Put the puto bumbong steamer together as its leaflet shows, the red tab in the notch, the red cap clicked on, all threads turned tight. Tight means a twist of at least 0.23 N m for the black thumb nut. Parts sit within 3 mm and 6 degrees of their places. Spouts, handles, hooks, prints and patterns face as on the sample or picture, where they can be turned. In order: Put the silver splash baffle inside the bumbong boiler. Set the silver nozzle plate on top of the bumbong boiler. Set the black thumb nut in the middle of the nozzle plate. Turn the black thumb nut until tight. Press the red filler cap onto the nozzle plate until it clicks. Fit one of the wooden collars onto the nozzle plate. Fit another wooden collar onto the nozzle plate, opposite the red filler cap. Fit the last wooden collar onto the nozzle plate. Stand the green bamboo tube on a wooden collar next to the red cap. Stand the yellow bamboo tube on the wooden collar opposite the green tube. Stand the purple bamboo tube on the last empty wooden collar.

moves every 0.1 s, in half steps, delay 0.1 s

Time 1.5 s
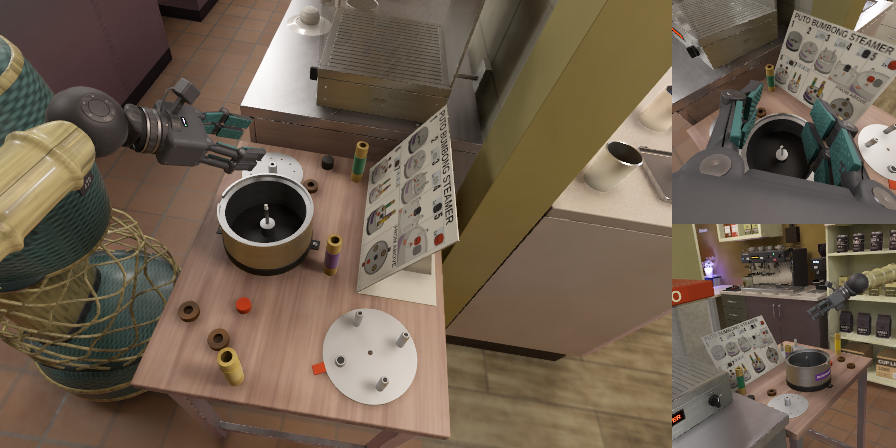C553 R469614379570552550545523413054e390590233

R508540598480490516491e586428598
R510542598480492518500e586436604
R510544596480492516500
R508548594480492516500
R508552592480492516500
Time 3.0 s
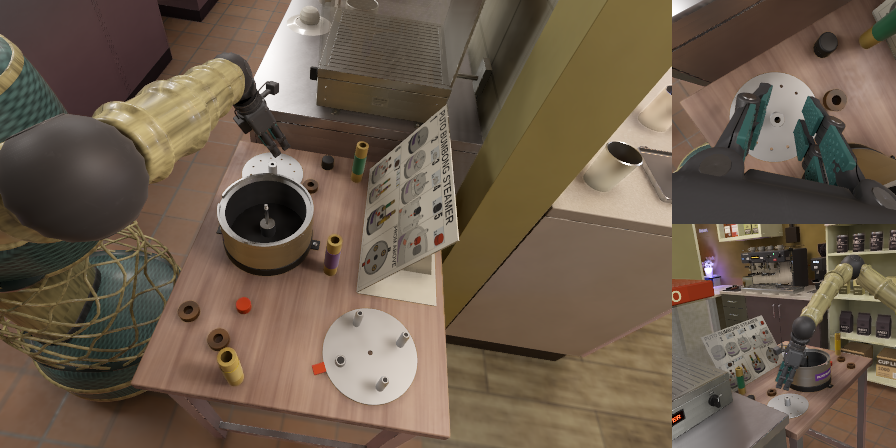C553 R474665438533591524558500418038e445572311

R498522500
hold
hold
hold
hold
R500520502
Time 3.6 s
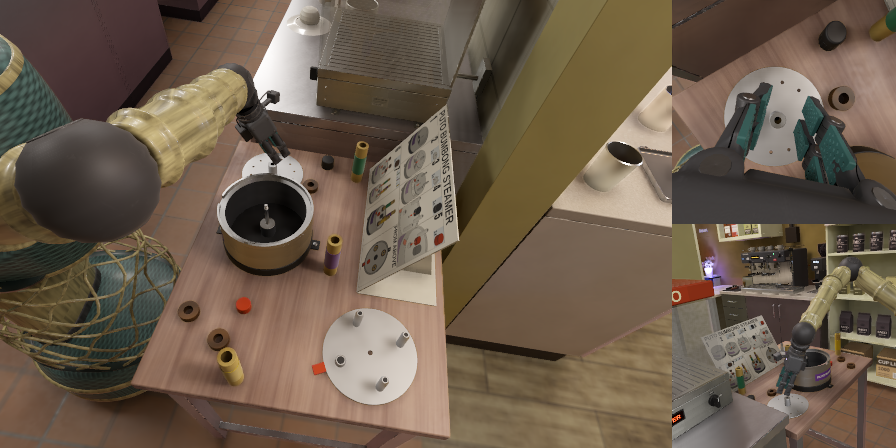C553 R474671438532592523558500418038e447574313

R500538502
R500546500
R498544500500498500500
R498534500
R500522500
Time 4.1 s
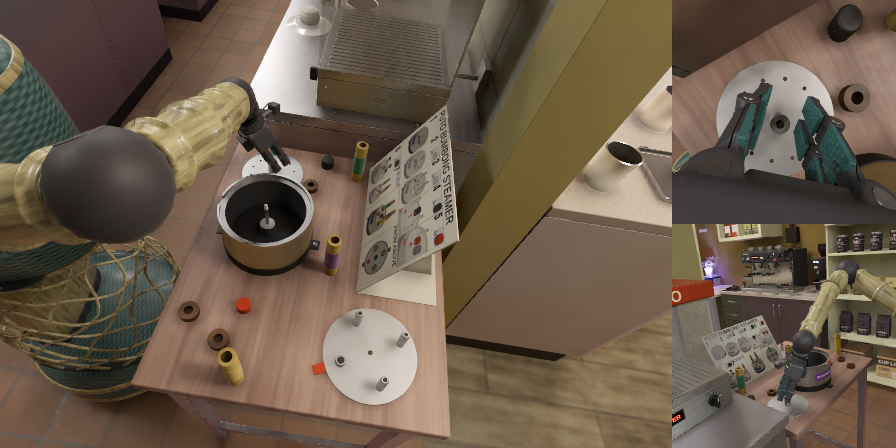C553 R474680438532592523558500419038e450578315

R500510500
R498504500
hold
R500500500498500500478
hold
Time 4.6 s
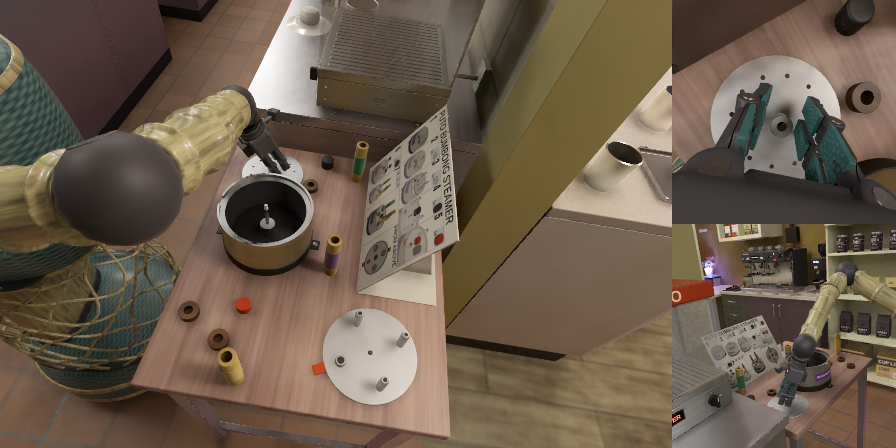C553 R474683438532592523559500419038e451579316

hold
hold
hold
hold
R500500500500500500493
R500500500500500500504
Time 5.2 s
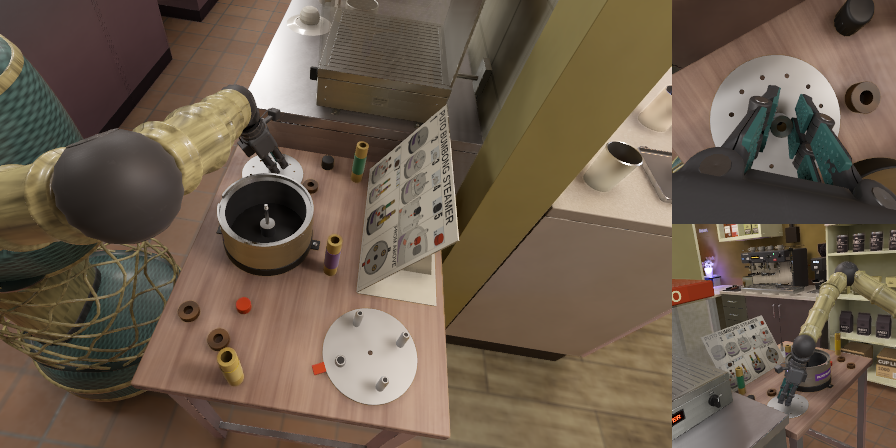C553 R474683438532592523559499419021e450579316

hold
hold
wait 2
R500472500500502500500
R500440500500504500500
R498416502500506500500e476468484
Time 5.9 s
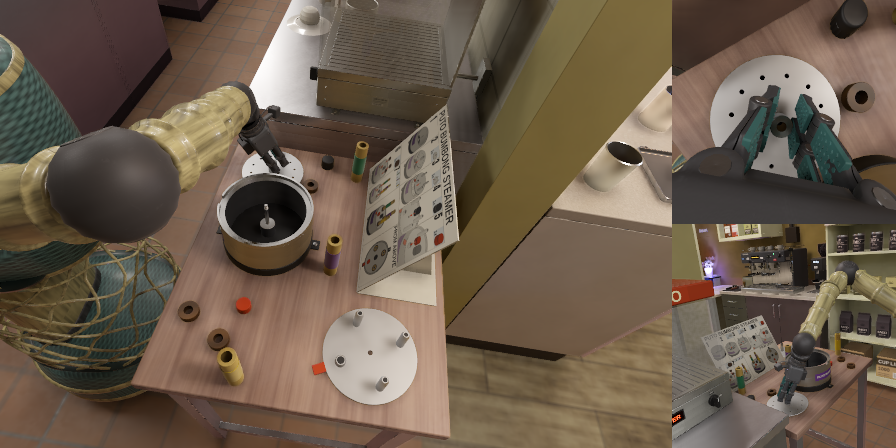C553 R474679438532592522558500418021e450578315

R500404500500508500500
R502400498500510500500
R500402492500510500500
R501414468500512500500
R505428442500512500500
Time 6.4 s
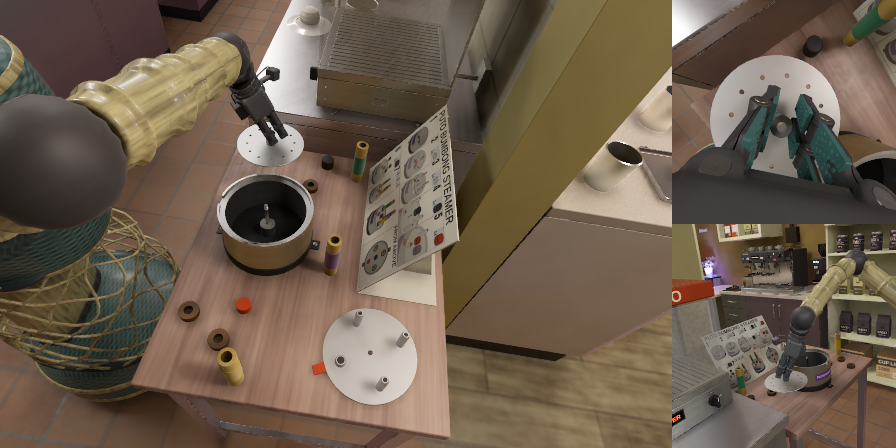C553 R474653436534592520551500414021e441567311

R506446420500512500500
R504462410500512500500
R504478406500512500500
R506486402498514502500
R504496402498514502500e464516419
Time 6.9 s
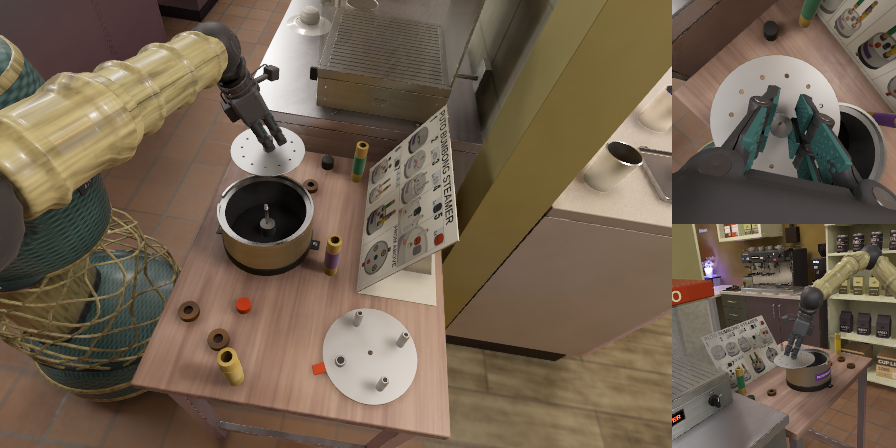C553 R475642413536592516540500408021e430563291

R504502404498512500500
R504512406498510500500
R504518414500508500500
R503526432500506500500
R503530452498506500500
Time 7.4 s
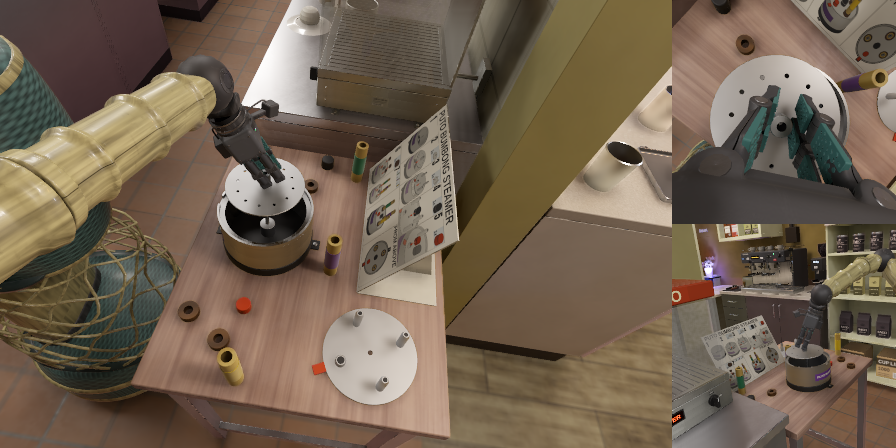C553 R477644387538592513531501405021e419569269

R502528476
R500520494
R498512500
hold
hold
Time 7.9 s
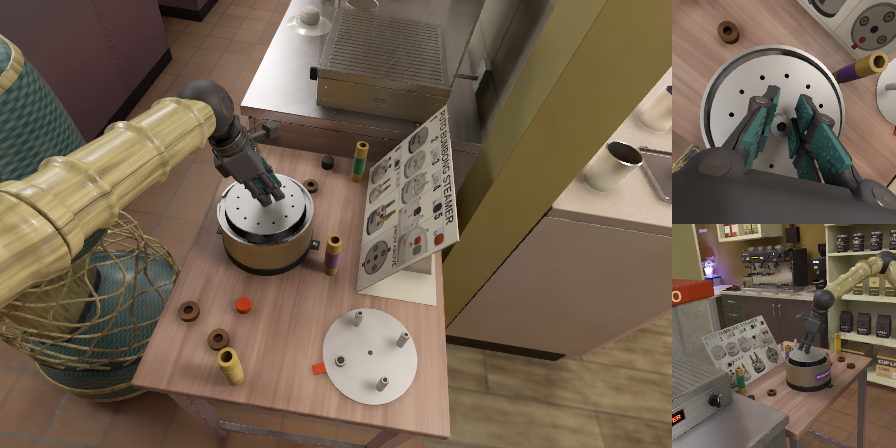C553 R477650382538592511529500404021e418572264

R500498502
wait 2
R500500502
R502504504
R502506504
R500508502
R498510500
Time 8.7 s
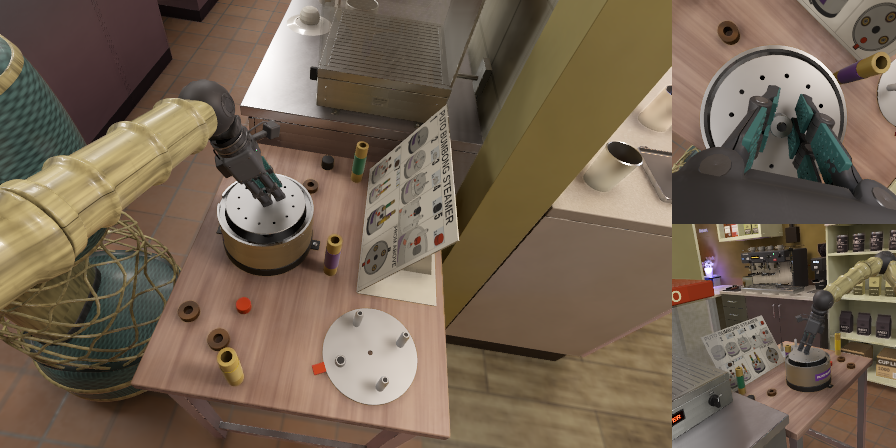C553 R477651383538592511529500404021e418572265

R498512500
R500510502
R500510502
R500510500
R500510500
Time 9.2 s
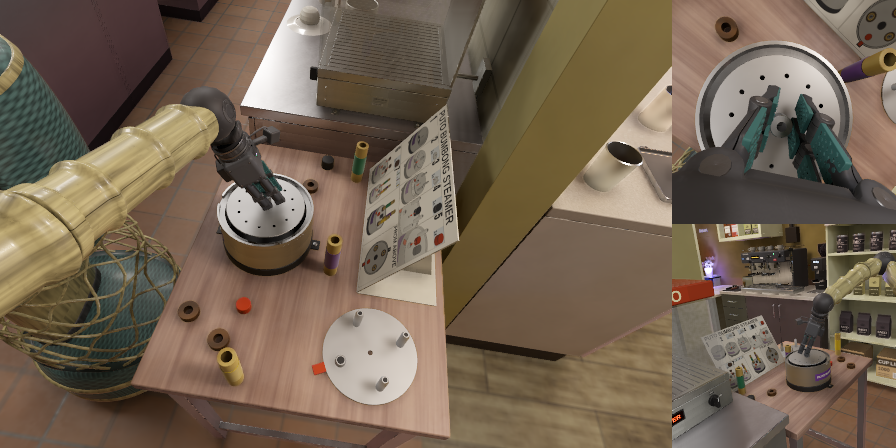C553 R477654383538592511529499404021e419573265

R500510502
R500510502
R500510502
R500510500
R500510500
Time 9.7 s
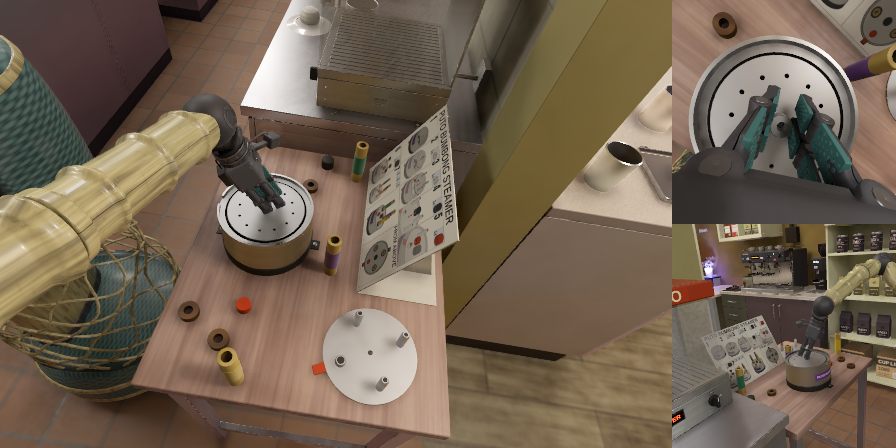C553 R477657383538592511529499404021e420574265

R500510502
R500512502e508510500
R500512502
R500510500
R500510500
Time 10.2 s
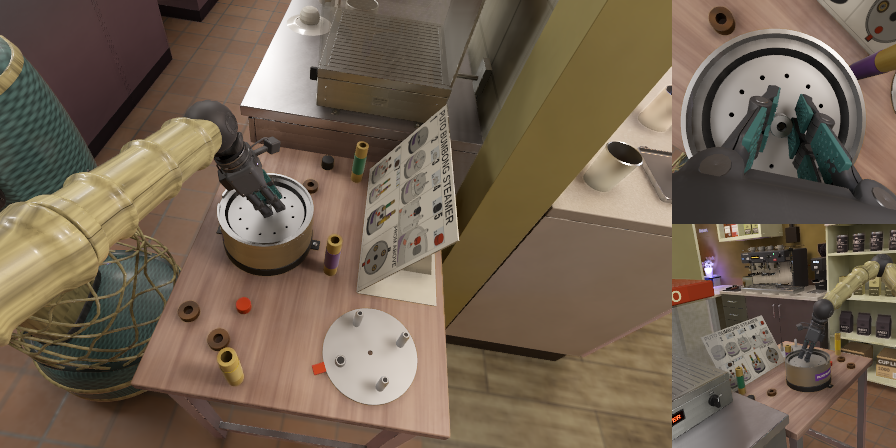C553 R477660383538592511529499404021e422575265

R500510502
R500510502
R500510502
R500512502
R500512502
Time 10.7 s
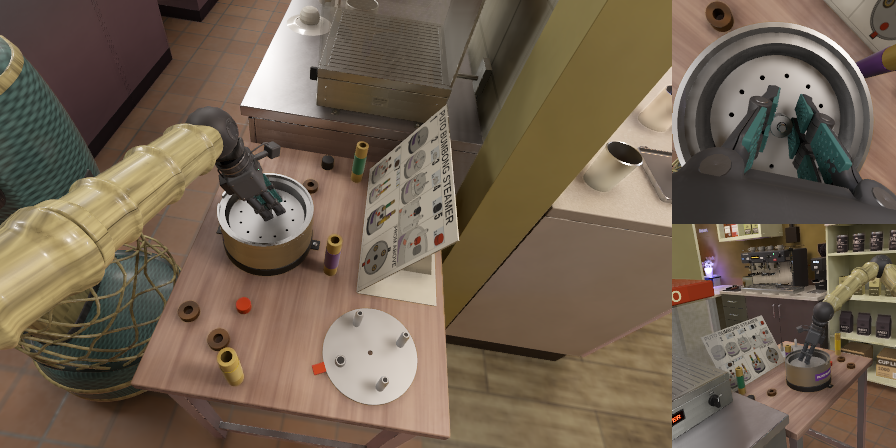C553 R477663383538592511529499404021e423576266

R500510500
R500510500
R500510502
R500510502
R500510502
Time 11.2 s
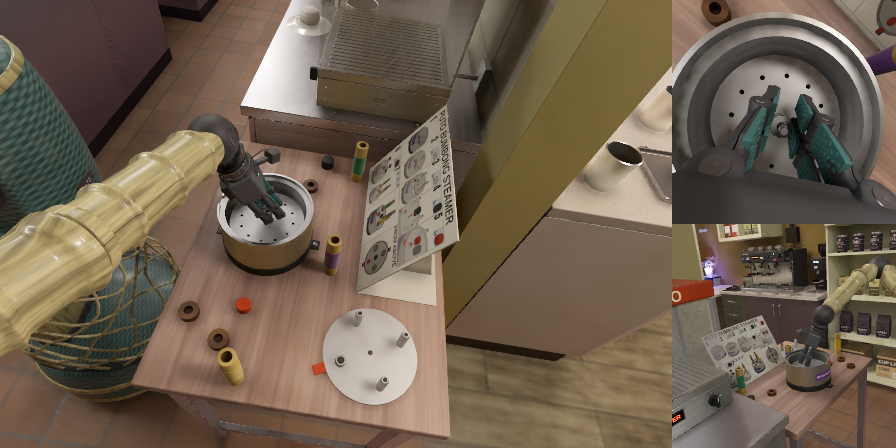C553 R477666383538592511529500404021e424578266

R500508500
R500504500
hold
hold
R500500502500500500513
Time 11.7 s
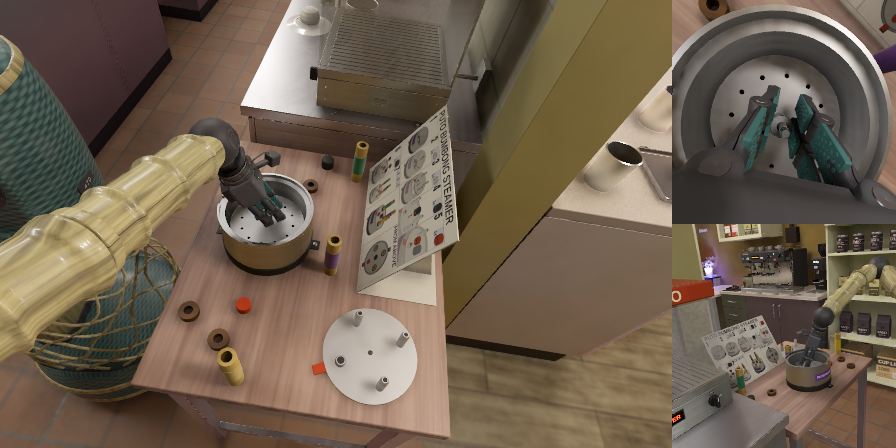C553 R477668383538592511529500404021e424578266

hold
hold
hold
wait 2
R500472500
R500442498
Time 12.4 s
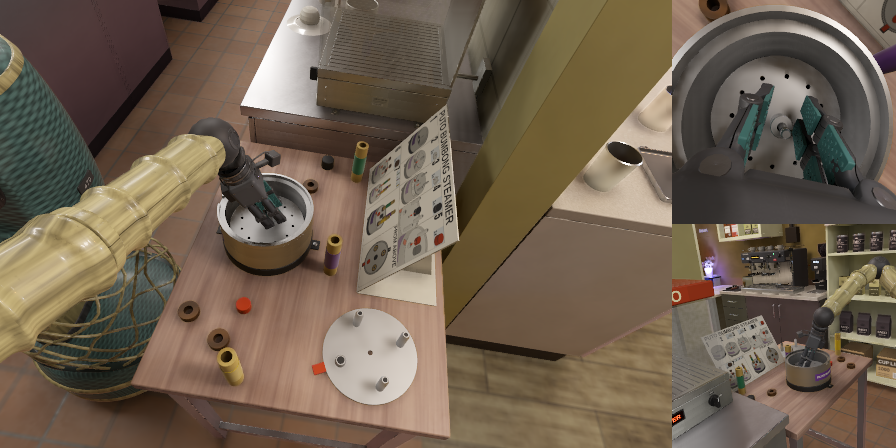C553 R477668383538592511529500404034e424578266

R506422492
R516418480e468486479
R535440453e469506463
R549466429500502500500e469522453
R558484417e471530451
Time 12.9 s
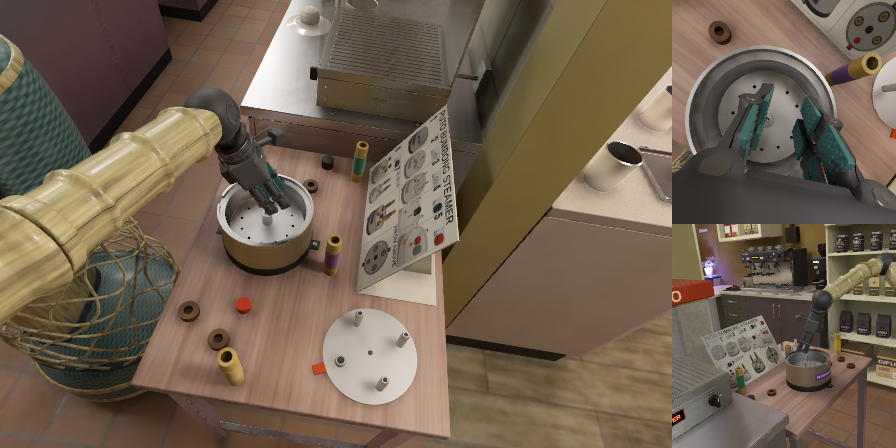C553 R481650377538592511529500404034e417575261

R560490417500502498500e473532455
R560494417e475532460
R560496417e479530466
R560500417500504498500e483530470
R560502417e485530472
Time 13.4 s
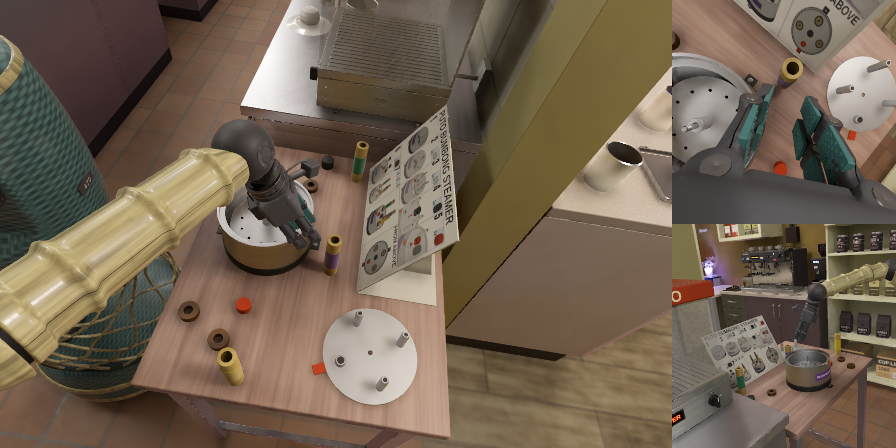C553 R498647354538592511528500404034e409584248

R560504417e486528476
R560506417498502498500e490526480
R558508419498504498500
R558510419
R558514419500502498500
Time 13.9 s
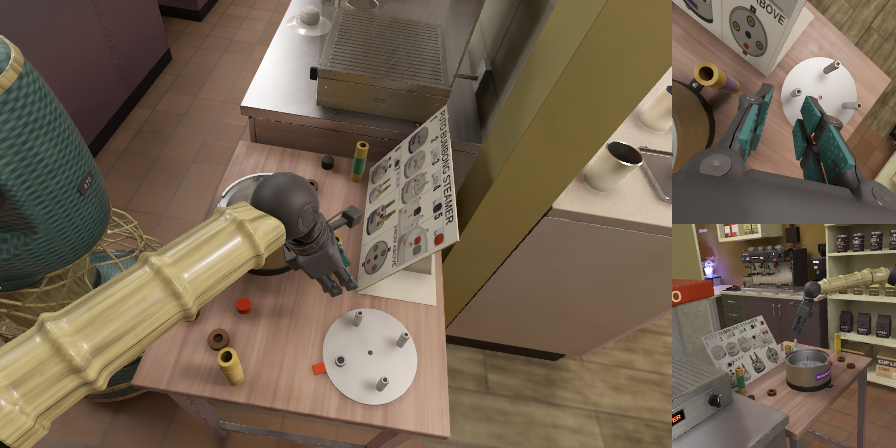C553 R515648331539591510525500403034e406591242

R558518419500504498500
R558524421
R555530423
R551538427500502498500
R545546435
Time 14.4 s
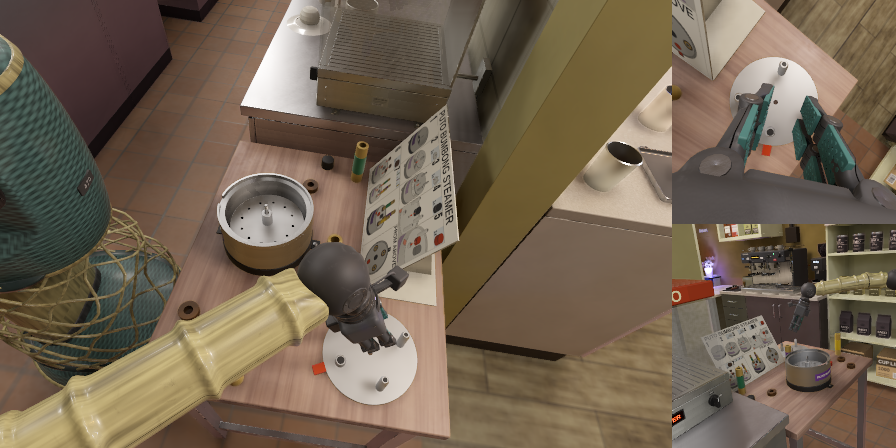C553 R531654309540591510523500403034e406598239

R535548455498502498500
R520548474498502498500
R508538490
R502526496
R500512502
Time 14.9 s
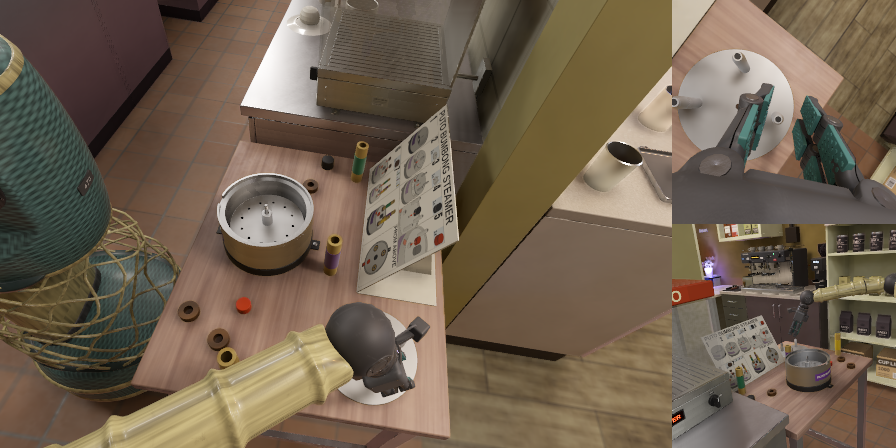C553 R539667297541591509522500402034e409604238

hold
hold
hold
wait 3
R500496502
hold
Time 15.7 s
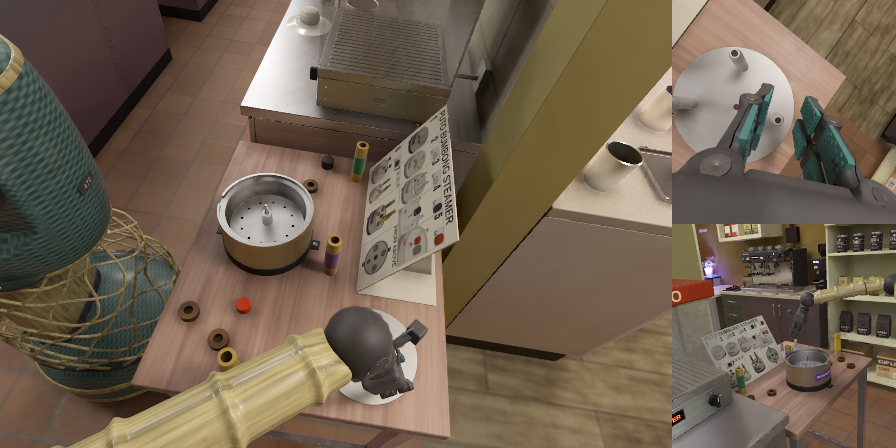C553 R539669297541591509522500402034e409604238

R500498502
hold
hold
R500520504
R502542504500500498500
R502554502e506524496
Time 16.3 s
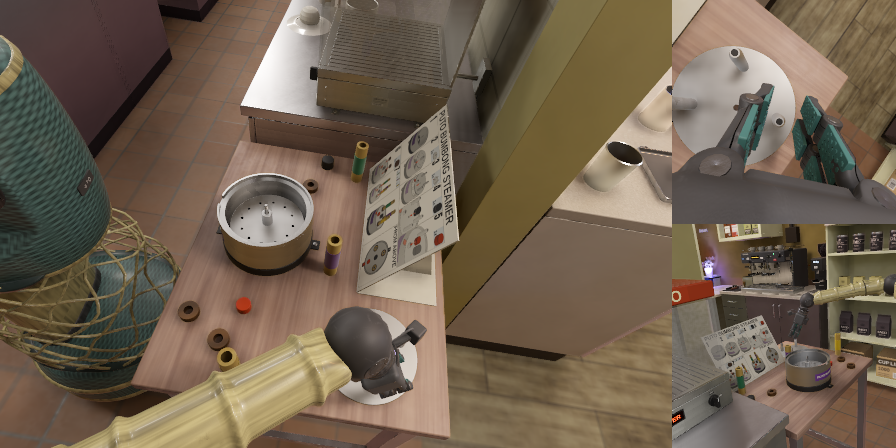C553 R539672298541591509522499402034e409604238

R500550502e506524496
R500538502
R500526502
R498512502
hold
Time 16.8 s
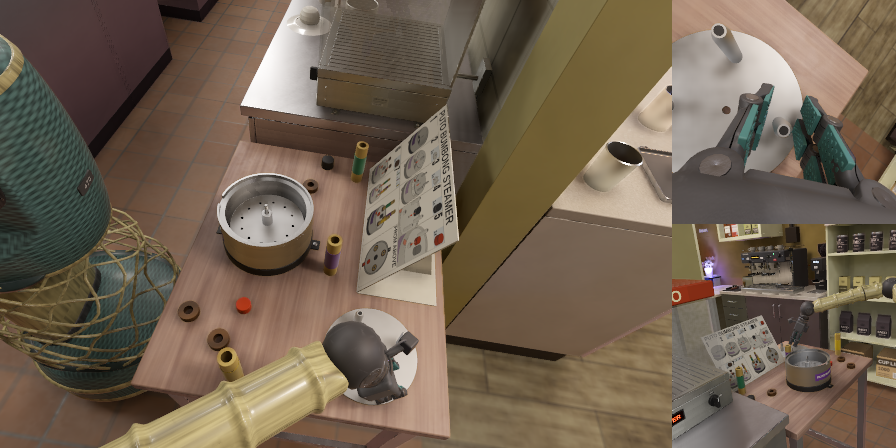C553 R540683298542590509522499402034e411609238

hold
R500498502500500500473
hold
R500500500
hold
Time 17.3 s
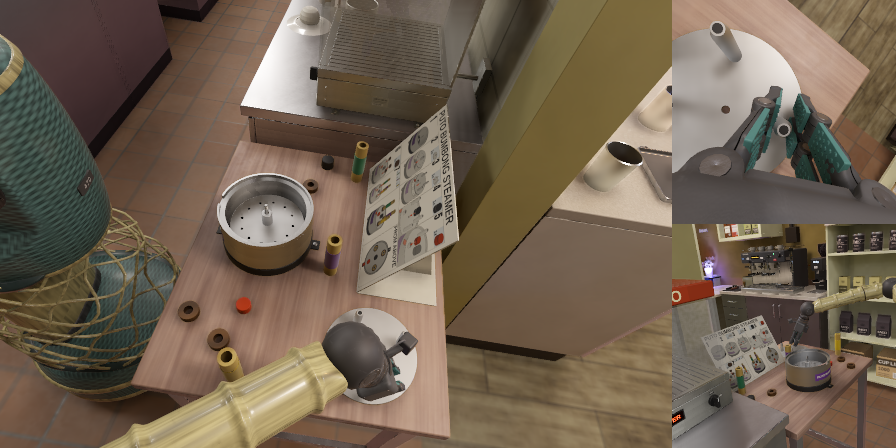C553 R540683298542590509522500402016e411609238

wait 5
R500502500
hold
hold
R500470500
R500438500500502500500
R498406504502506500500
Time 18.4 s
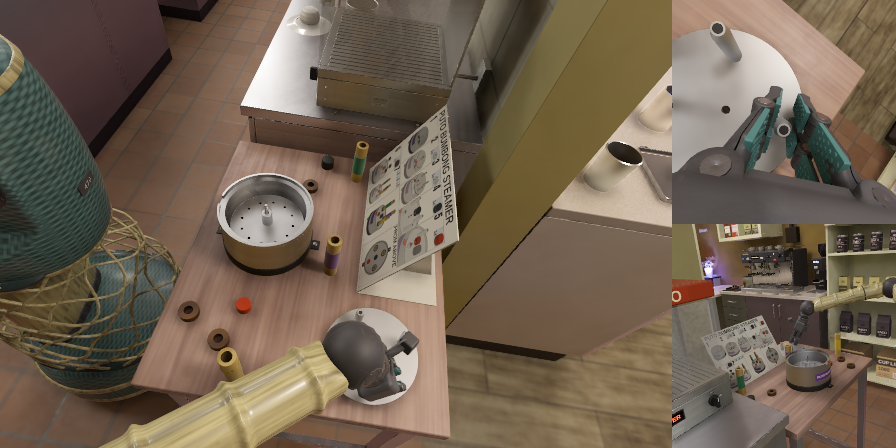C553 R540679297542590509522499402016e410609238

R492394508502508500500
R470402517500510500500
R441420529500512500500
R423438539500512500500
R415452546502512502500
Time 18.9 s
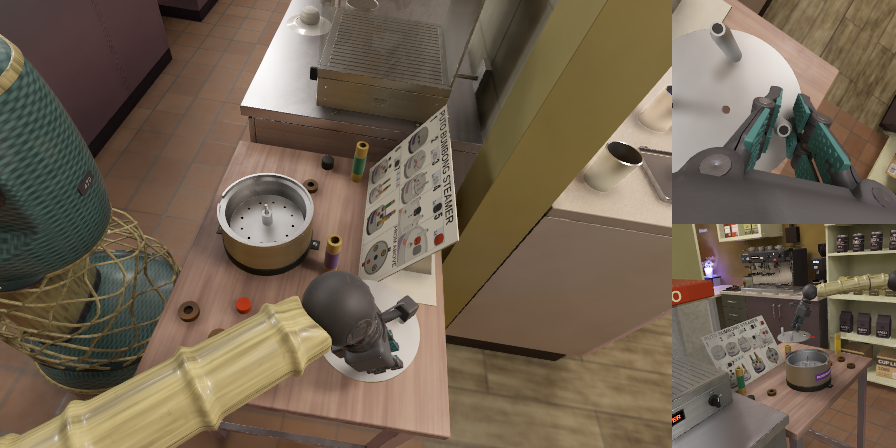C553 R531655302543590505513499401016e404599237

R413464554502512502500e466486487
R415470560502514502500e474486492
R417476564502514502500
R417480568502514502500
R421482574500514502500
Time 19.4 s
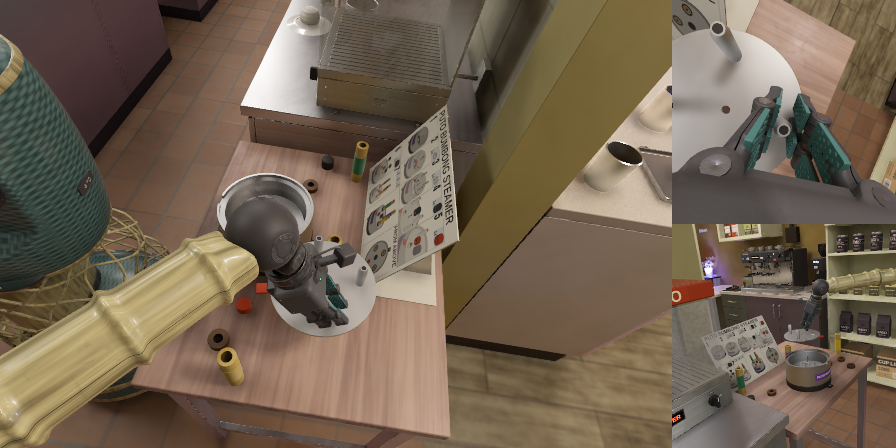C553 R507646317543590499500499400016e396593234

R424486579500512502500
R428490585502512502500
R432492587502512500500
R436496591502512500500e527460539
R442498593502512502500
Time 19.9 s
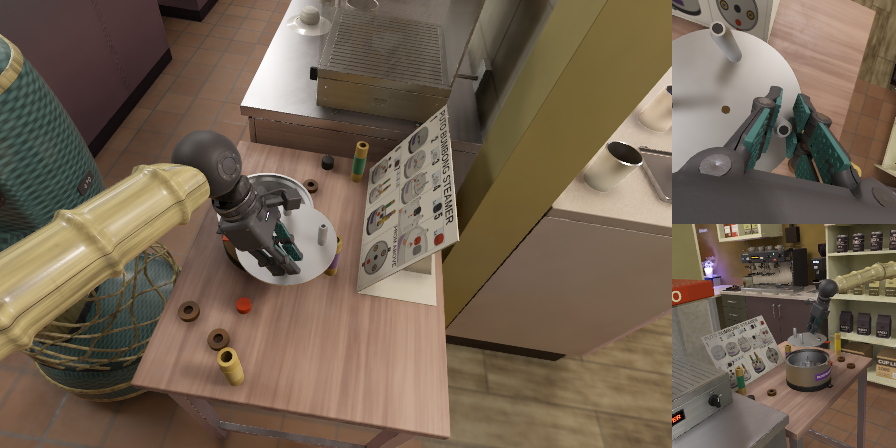C553 R487643339543590494488499401016e397583241

R448502593502510502500
R454506591502508502500
R463514577502506500500
R473520561502506500500
R485522536
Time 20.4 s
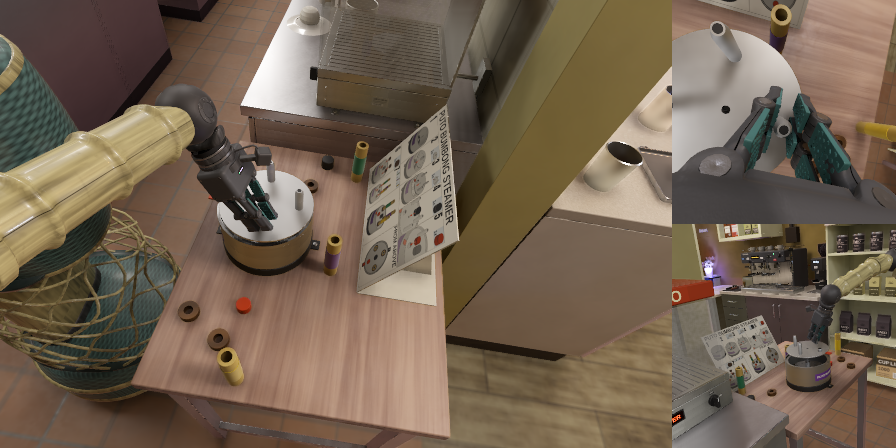C553 R475646362542590490479499402016e407570256

R494522514
R498514502
hold
hold
R498496502502500500500
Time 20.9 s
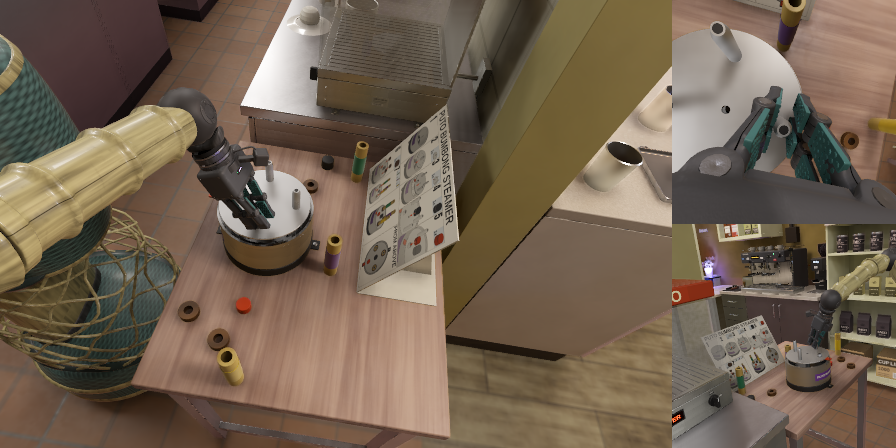C553 R473650365542590490478499402016e411569260

R500498500e500508494
R500500500e502508498
R500504502502502500500e504506498
R500506502
R500508500
